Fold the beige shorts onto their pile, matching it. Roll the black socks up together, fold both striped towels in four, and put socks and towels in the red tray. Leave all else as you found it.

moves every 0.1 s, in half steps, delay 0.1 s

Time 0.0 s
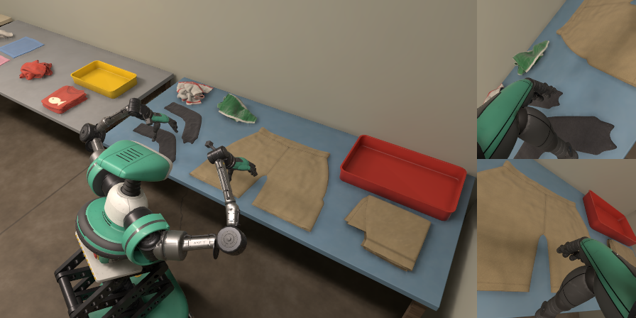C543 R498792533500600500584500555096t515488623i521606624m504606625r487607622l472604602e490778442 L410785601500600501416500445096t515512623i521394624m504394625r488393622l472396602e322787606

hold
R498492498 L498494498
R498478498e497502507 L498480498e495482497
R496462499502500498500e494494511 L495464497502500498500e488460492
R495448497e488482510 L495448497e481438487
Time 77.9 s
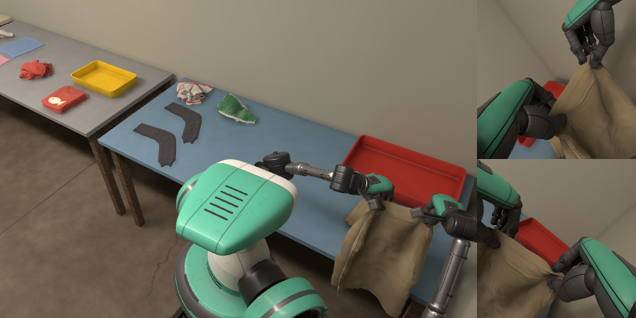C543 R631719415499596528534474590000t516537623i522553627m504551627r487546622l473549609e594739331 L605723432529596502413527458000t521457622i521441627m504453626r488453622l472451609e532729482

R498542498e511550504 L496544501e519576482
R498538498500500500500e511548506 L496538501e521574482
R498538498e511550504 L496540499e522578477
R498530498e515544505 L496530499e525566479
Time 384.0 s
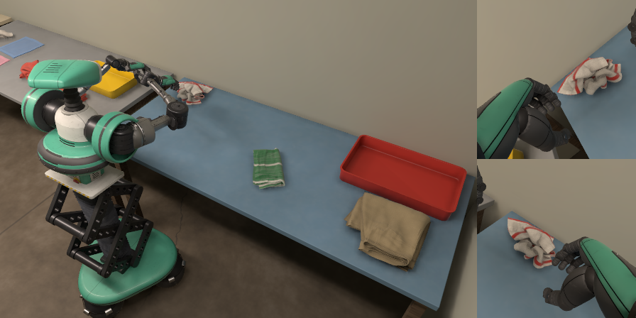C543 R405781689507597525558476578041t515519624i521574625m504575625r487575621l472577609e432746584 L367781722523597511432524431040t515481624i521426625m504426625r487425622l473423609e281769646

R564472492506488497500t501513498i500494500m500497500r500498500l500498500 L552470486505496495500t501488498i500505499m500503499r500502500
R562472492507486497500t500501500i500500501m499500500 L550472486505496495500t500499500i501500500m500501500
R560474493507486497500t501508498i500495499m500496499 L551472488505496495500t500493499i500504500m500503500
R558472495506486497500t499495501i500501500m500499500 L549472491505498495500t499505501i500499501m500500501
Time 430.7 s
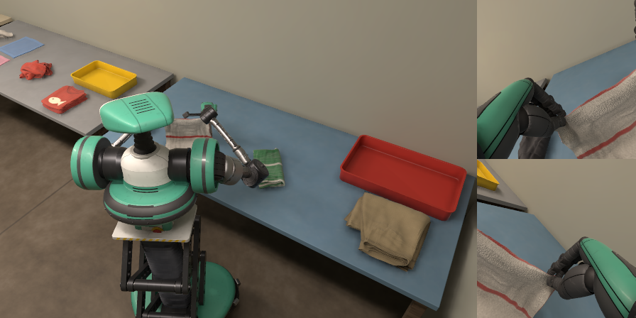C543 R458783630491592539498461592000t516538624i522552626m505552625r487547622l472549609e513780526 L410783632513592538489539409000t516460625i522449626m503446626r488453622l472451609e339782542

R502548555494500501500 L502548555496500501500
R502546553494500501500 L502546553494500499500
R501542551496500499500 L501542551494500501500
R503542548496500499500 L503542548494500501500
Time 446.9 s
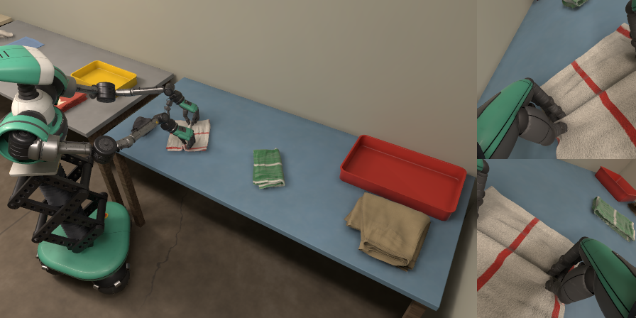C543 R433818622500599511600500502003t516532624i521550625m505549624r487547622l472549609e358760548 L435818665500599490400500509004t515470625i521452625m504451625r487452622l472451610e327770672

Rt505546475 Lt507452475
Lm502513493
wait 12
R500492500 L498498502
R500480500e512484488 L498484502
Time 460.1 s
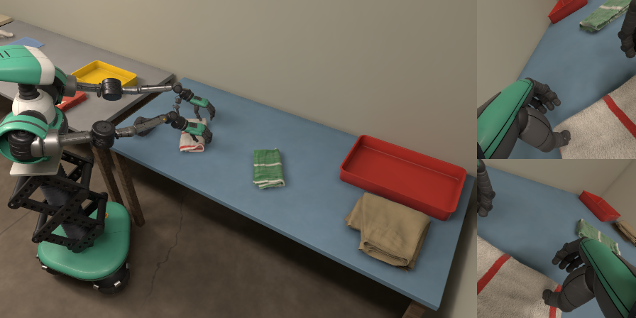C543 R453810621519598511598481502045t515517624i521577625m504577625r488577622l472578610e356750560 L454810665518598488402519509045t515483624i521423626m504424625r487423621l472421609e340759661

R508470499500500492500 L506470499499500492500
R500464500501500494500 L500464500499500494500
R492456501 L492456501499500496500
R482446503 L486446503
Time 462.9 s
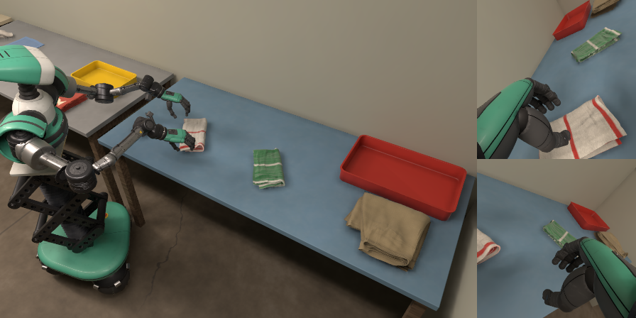C543 R437780572519597513595479522045t515517624i521577625m504577625r488577622l472578610e357740489 L427780634521597491402521499045t515483624i521423626m504424625r487423621l472421609e324773674

B500498505
B500495513
B500491524
B499488534
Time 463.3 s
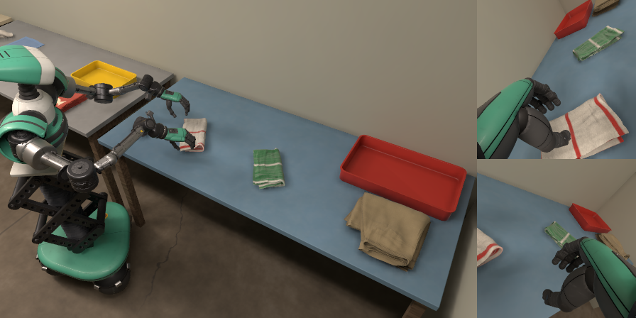C543 R437780575518597513595479524045t515517624i521577625m504577625r488577622l472578610e358740489 L426780636521597492402521496045t515483624i521423626m504424625r487423621l472421609e322773673

B499485544
B499482552
B500479560
B500476568
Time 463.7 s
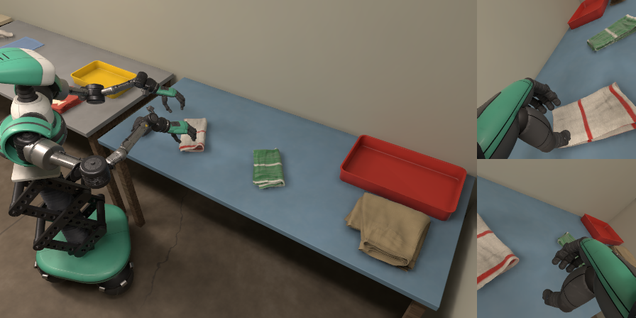C543 R437780589517597515591479536045t515517624i521577625m504577625r488577622l472578610e369740494 L418780649522597495404521484045t515483624i521423626m504424625r487423621l472421609e312773673

B500474575
B500472579
B500471583
B500470586
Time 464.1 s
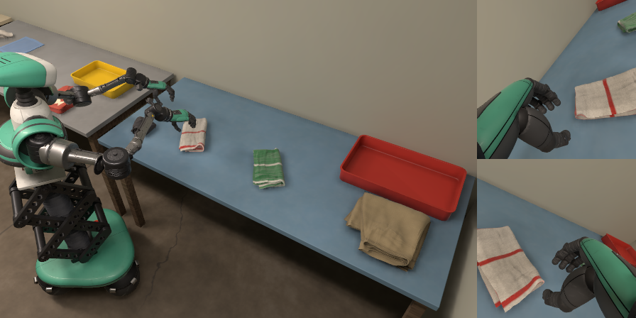C543 R433780612513597519582479554045t515517624i521577625m504577625r488577622l472578610e386740505 L402780667523597499409521464045t515483624i521423626m504424625r487423621l472421609e294773668

B500469588
B500469588
B500469587
B500470585
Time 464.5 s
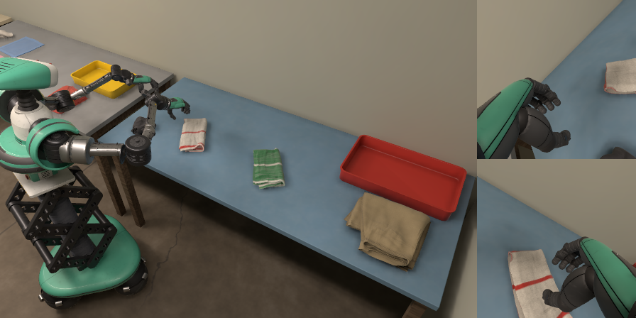C543 R423780638508597521566479572045t515517624i521577625m504577625r488577622l472578610e403740522 L380780683522597505420521443045t515483624i521423626m504424625r487423621l472421609e274773659

B500472581
B500474577
B500475571
B500477565
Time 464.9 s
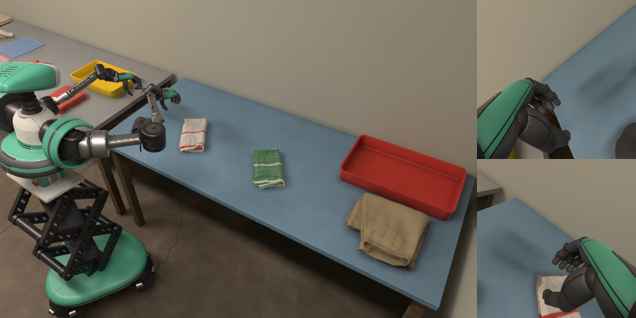C543 R408780658503597522548479585045t515517624i521577625m504577625r488577622l472578610e414740541 L356780693521597510435521427045t515483624i521423626m504424625r487423621l472421609e258773645

B500480557
B500483548
B499486539
B499490529
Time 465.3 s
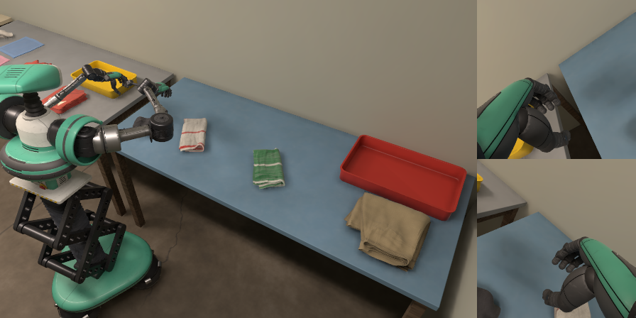C543 R396780670500597523535479591045t515517624i521577625m504577625r488577622l472578610e420740556 L339780696519597513447521418045t515483624i521423626m504424625r487423621l472421609e249773634

B499494519
B500497509
hold
hold
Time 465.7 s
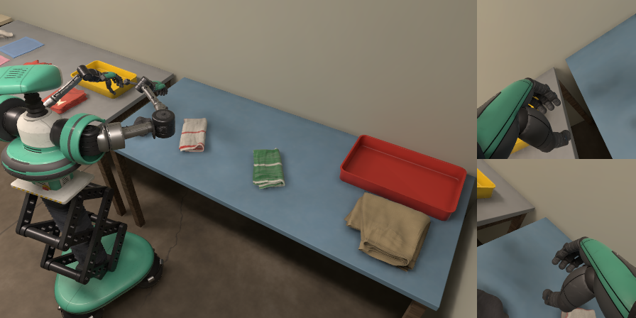C543 R391780674499597523531479593045t515517624i521577625m504577625r488577622l472578610e421740562 L333780697518597514451521416045t515483624i521423626m504424625r487423621l472421609e246773629

hold
R500498498
hold
hold
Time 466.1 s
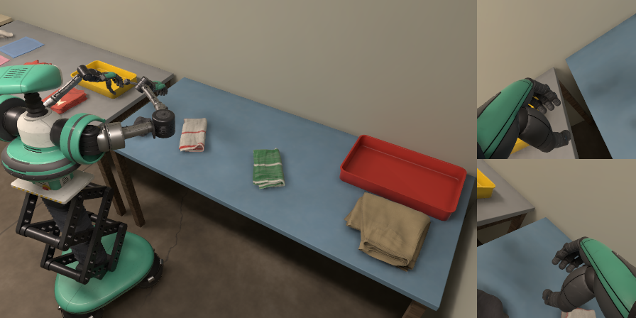C543 R391780673499597523531479593045t515517624i521577625m504577625r488577622l472578610e422740562 L333780697518597514451521416045t515483624i521423626m504424625r487423621l472421609e246773629

hold
Rt500499501i500502500
Rt500488501i500515499m500508500r500503500l500501500
Rt498471498i500530495m500522498r500515499l499509498
Rt499459489i500544485m500539491r500530496l498523493
Rt501463484i499533487m500542485r500539489l496537482
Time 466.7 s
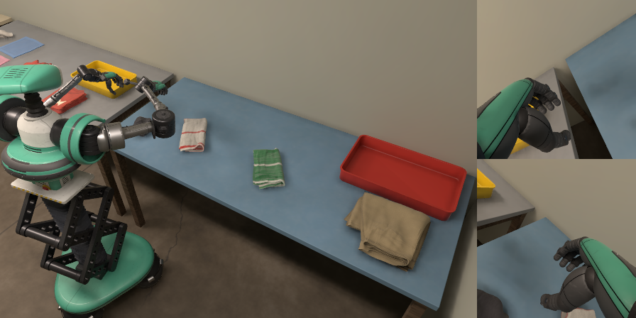C543 R391780673499597523531479593071t514503625i521592624m504586625r488582622l472581609e422740562 L333780697518597514451521416045t515483624i521423626m504424625r487423621l472421609e246773629

Rt501475484i500522487r500535485l497535477
Rm500515490l500521483
Rm500506496r500511492l501509491
hold
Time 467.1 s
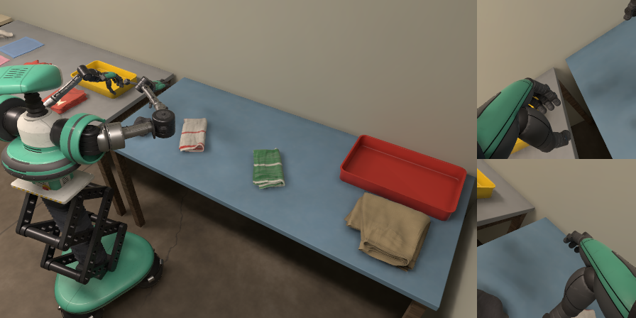C543 R391780673499597523531479593096t515465608i521629608m504628610r488626608l468622587e422740562 L333780697518597514451521416045t515483624i521423626m504424625r487423621l472421609e246773629

R495500495500494500500t500501501i500499501m500500501r500501499l500501499
R483502487498482498500r500500501
R474502479495470497500t500501500
R471502475493466497500
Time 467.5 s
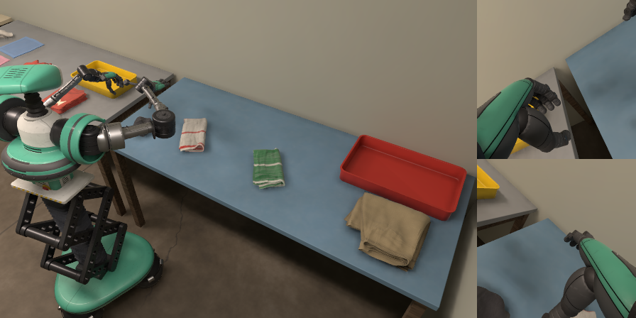C543 R390780672498598522526479594096t515464607i521629608m504630609r488630605l469625584e422740561 L333780697518597514451521416045t515483624i521423626m504424625r487423621l472421609e246773629

R471502477494466499500
R472504479494466499500
R472504481495464497500
R474504482495464497500
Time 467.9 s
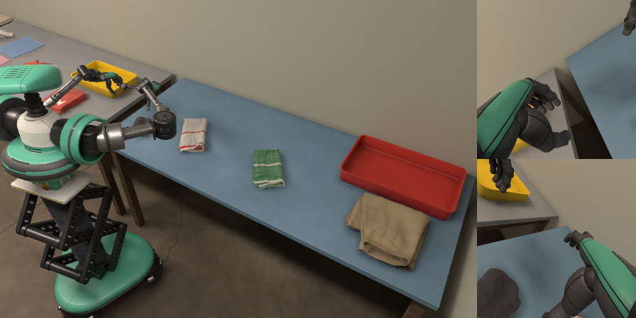C543 R384781668495598517502483599096t515465607i521629608m504630609r488630606l469625584e423739559 L333780697518597514451521416045t515483624i521423626m504424625r487423621l472421609e246773629

R475504484496466499500
R477506488494466499500
R478506490493466497500
R478506490495464497500e496496509
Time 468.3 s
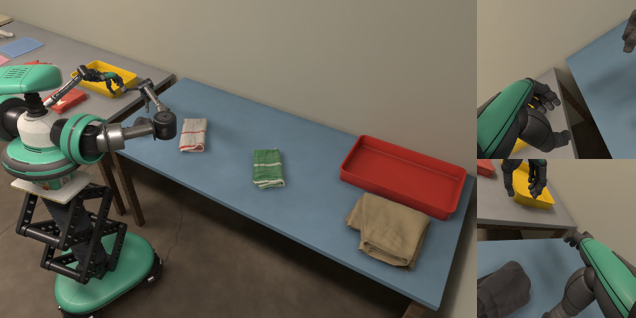C543 R379782664493599512478487597096t515465607i521629608m504630609r488630606l469625584e424739558 L333780697518597514451521416045t515483624i521423626m504424625r487423621l472421609e246773629

R478508490497466496500
R478508490497466496500
R480510492497466496500
R480508494497464496500
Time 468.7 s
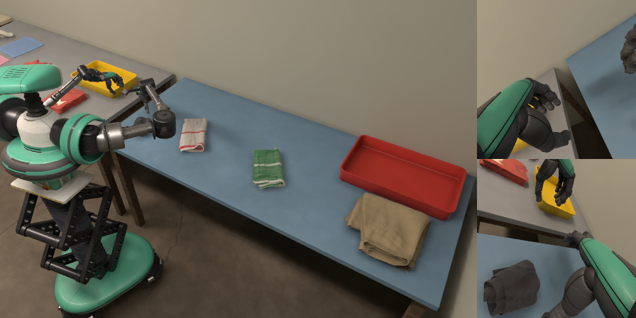C543 R374784662494599508455490589096t515465607i521628608m504630609r488630606l469625584e422739560 L333780697518597514451521416045t515483624i521423626m504424625r487423621l472421609e246773629

R480510494497464494500
R481510495497464494500
R483510497497466496500
R483510497497466496500
